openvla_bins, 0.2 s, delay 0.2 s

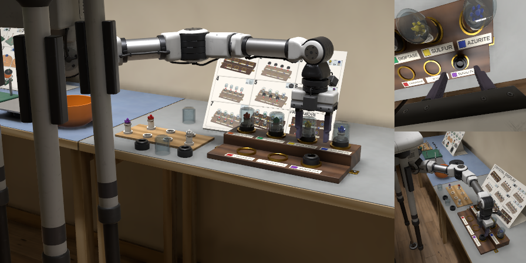R 302 10 1526, 0 96 29, 87 14 -47, 62. Base. Camera 1355, 0 -96 -29

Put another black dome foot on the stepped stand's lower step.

128 128 128 128 128 128 145 122 124 131
